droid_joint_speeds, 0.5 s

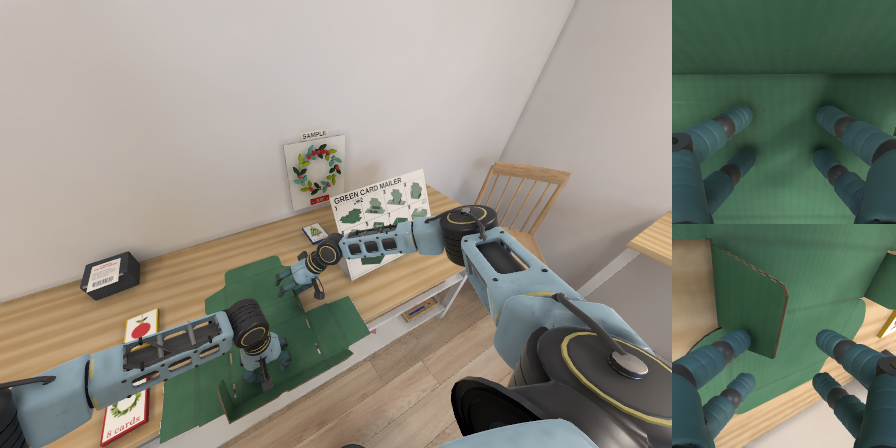R joints 76 43 -106 87 99 -28 -61, 552 -100 873, 30 55 -78, -17 83 53, 45, tips 19 -31 131, 19 30 131, -19 30 131, -19 -31 131. L joints 71 17 -105 93 70 -71 -12, 392 13 817, -1 0 -100, 5 100 0, 45, tips 19 31 131, 19 -30 131, -19 -30 131, -19 31 131. Torso joints 751. Base. Camera 126 -41 1462, 68 -36 -64, -47 -88 0

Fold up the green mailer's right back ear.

[0.06, -0.39, -0.22, -0.16, -0.49, 0.00, 0.71, 0.62, 0.000, 0.002, -0.001, 0.000, 0.000, 0.000, 0.000, 0.000, 0.000, 0.000, 0.000, 0.000, -0.01, 0.00, 0.00, -0.01, 0.00, 0.01, 0.00, 0.58, 0.000, 0.000, 0.000, 0.000, 0.000, 0.000, 0.000, 0.000, 0.000, 0.000, 0.000, 0.000, 0.003, 0.000, 0.000, 0.000]
